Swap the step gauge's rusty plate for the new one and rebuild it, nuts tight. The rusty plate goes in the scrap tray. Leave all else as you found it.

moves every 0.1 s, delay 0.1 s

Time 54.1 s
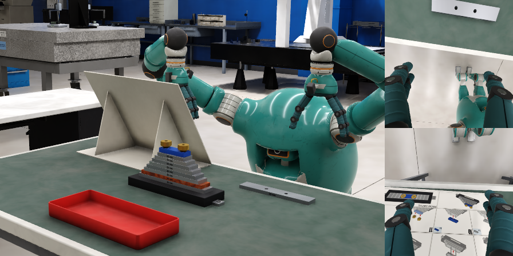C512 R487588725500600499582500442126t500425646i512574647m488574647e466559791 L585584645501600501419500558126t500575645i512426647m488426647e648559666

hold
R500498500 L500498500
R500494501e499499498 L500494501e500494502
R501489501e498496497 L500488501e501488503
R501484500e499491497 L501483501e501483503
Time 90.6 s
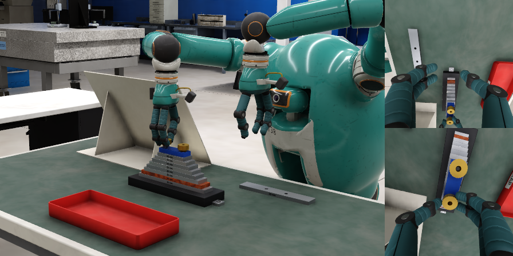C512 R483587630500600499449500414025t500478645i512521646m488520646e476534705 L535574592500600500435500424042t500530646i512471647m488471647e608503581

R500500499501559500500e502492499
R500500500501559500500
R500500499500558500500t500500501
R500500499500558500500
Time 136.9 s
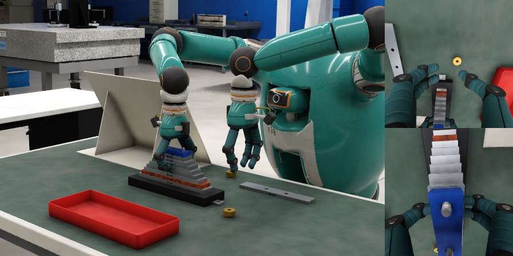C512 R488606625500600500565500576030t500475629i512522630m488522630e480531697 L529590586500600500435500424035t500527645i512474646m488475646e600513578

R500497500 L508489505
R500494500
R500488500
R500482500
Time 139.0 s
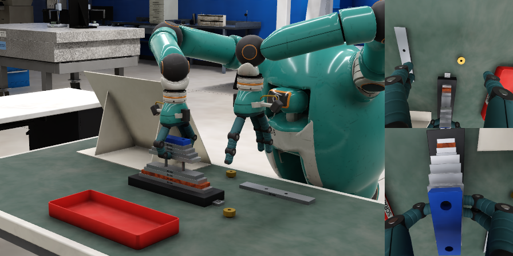C512 R488598625500600500565500576029t500475630i512522631m488522631e481527698 L532586588500600500435500424126t500575646i512427647m488427647e604510578

R501480500 Lt500487500i500512500m500512500
R500470501 Lt500488500m500512500
R498465502 Lt500490500i500510500m500511500
R494464504 Lt500493500i500510500m500511500
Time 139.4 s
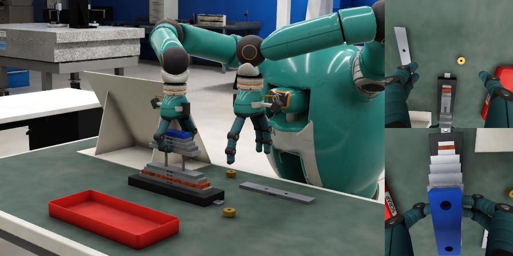C512 R488592625500600500565500576029t500475630i512522631m488522631e481524699 L532586588500600500435500424110t500564646i512437647m488437647e604510578

R490468508e499486510 L500500502t500495500i500511500m500511500
R484474513500500499500e496488515 L494497507t500495500i500510500m500511500
R477479518e493491519 L485494513t500494500i500511499m500511498
R469485524e490494524 L473490523t500493500i500511495m500511493
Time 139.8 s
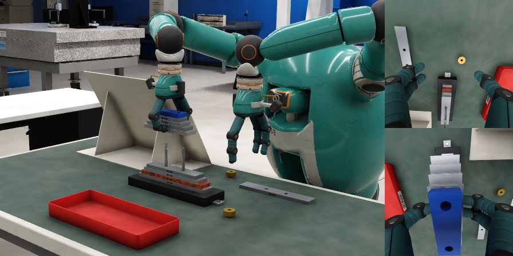C512 R484580628500600500565500576029t500475630i512522631m488522631e481519703 L531586589500600500435500424090t500556646i512449647m488450647e603509579

R464492528e488498528 L464488531t500492500i500511490m500512488
R460498531e488500529 L458488536t500491498i500512485m500511486
R459501532 L456489538t500491494i500504493m500504493
R459506532 L455493538t500491491i500504493m500503495
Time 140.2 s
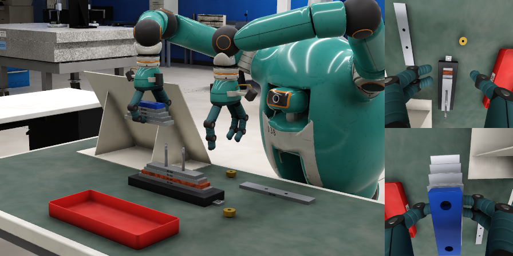C512 R469578640501600500565500576029t500475630i512522631m488522631e476518715 L517581601501600500435500424065t500547646i512465637m488466635e588507586

R460509532 L455496538500501501500t500491488i500502497m500501498
R461512531 L459504535t500496493
R462516530 L464512531t500498495
R467518525 L473520523t500498497
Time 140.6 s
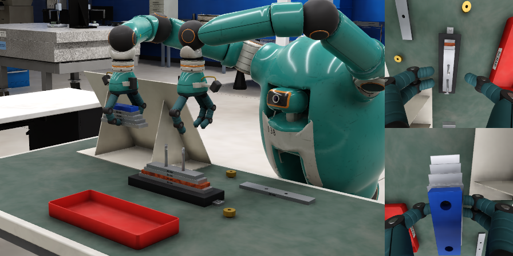C512 R451583654501600500565500576029t500475630i512522631m488521631e471522726 L497580618501600500435500424050t500536634i512469631m488469631e569510599

R473518521 L483527515
R482516515 L492531507t500497502i500503499m500503499
R488515510 L498534502t500500501i500499500m500499500
R495512504 L500536501t500499498i500499500m500499500
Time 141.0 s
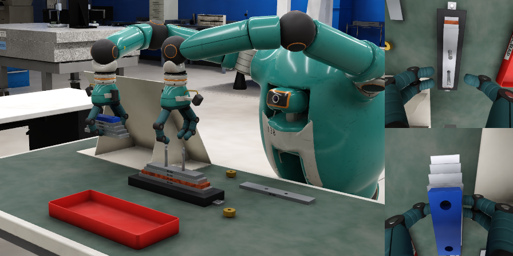C512 R439593664501600500565500576029t500475630i512522631m488521631e469528732 L489591625501600500435500424047t500534631i512469631m488469631e559518605

R499510502 L501539500
R501503500 L501538500
L501534500e495515501
Re501496499 L501525500
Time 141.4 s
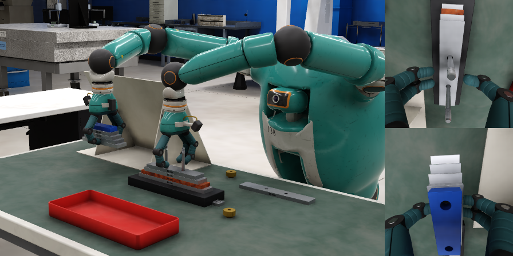C512 R437599665501600500565500576029t500475630i512522631m488521631e468531733 L489608625500600500435500424047t500533630i512469631m488469630e557526605

L501517500
L501508500
hold
hold
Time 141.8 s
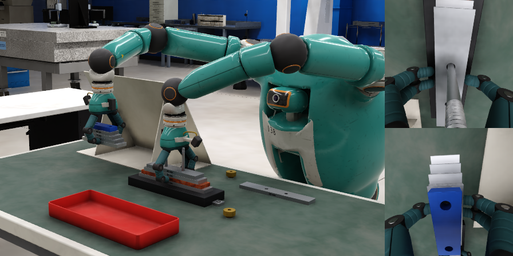C512 R437599665501600500565500576029t500475630i512522631m488521631e469530732 L489616626500600500435500424047t500532629i512469631m488468630e555530605

hold
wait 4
R501494500
hold
hold
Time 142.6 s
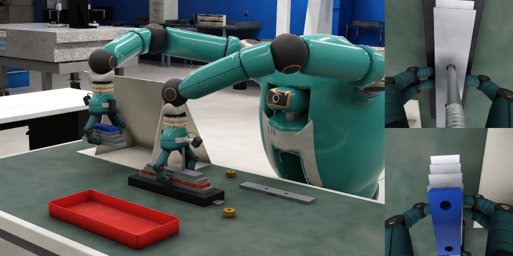C512 R437599665501600500565500576029t500475630i512522631m488521631e469530732 L489616625500600500435500424047t500532629i512469631m488468630e556530605

hold
Lt500496500i500505500m500505500
hold
Lt500495500i500505500m500505500
Lt500495500i500505500m500505500
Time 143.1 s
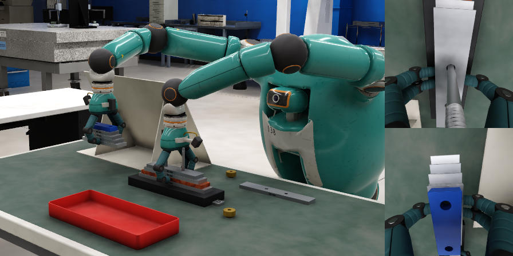C512 R437599665501600500565500576029t500475630i512522631m488521631e469530732 L489616625500600500435500424040t500529629i512472631m488472630e556530605

Lt500496500i500505500m500505500
Lt500497500i500505500m500505500
Lt500502500i500501500m500501500
Lt500493496i500507497m500507497
Lt500483491i500514493m500514493
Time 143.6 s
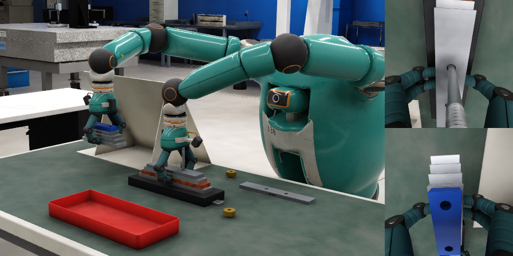C512 R437599665501600500565500576029t500475630i512522631m488521631e469530732 L489616626500600500435500424034t500527630i512476631m488476631e556530605

L501499500t500477487i500519490m500519490
L501497500
L501494500t500477487i500520491m500520491
L501490501i500520490
L501484501t500477486m500520490
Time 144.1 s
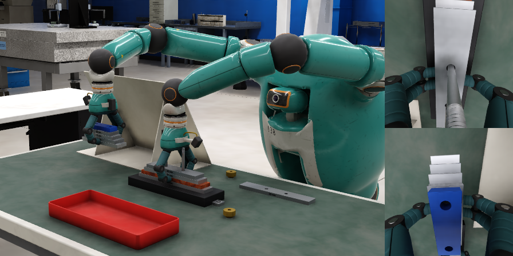C512 R437599665501600500565500576029t500475630i512522631m488521631e469530732 L489616625500600500435500424029t500524629i512478630m488478630e556530605

L501479500
L501476501
L501477501
hold
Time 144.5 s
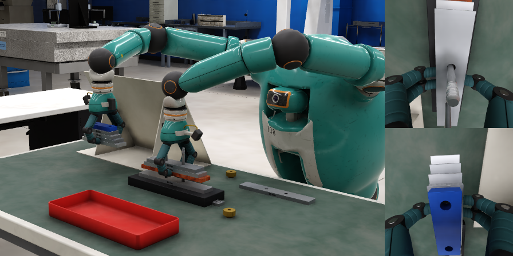C512 R437599665501600500565500576029t500475630i512522631m488521631e469530732 L489611625500600500435500424029t500525630i512478631m488478631e557527605

hold
hold
L501494501
hold
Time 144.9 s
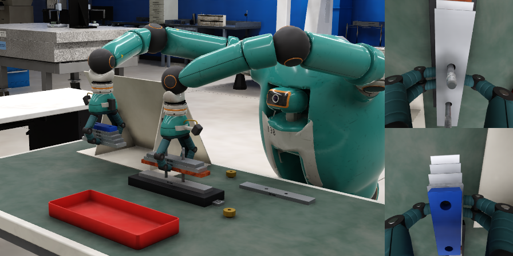C512 R437599665501600500565500576029t500475630i512522631m488521631e469530732 L489608625500600500435500424029t500525630i512478631m488478631e557525605

hold
L502494502
hold
hold
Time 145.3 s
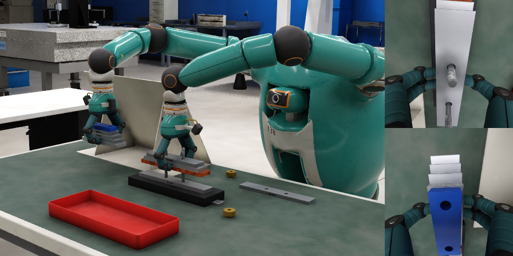C512 R437599665501600500565500576029t500475630i512522631m488521631e469530732 L489608626500600500435500424029t500525630i512478631m488478631e557525605

hold
L501487500
L501478501
L501466501
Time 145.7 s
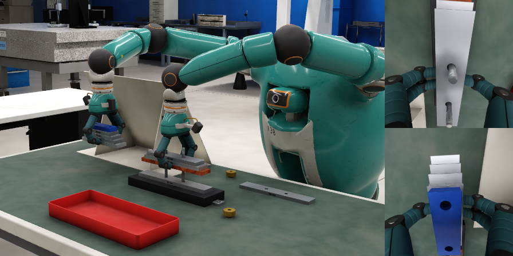C512 R437599665501600500565500576029t500475630i512522631m488521631e469530732 L489606625500600500435500424029t500525630i512478631m488478631e557525605

L503459501
L504455500
L507457498
L514464494
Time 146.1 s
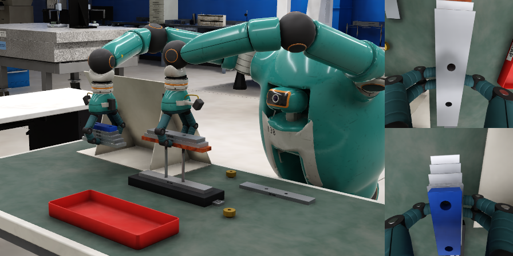C512 R437599665501600500565500576029t500475630i512522631m488521631e469530732 L489590625500600500435500424029t500525630i512478631m488478631e560517605

L520470490
L529478485
L536484482500499501500
L544493477
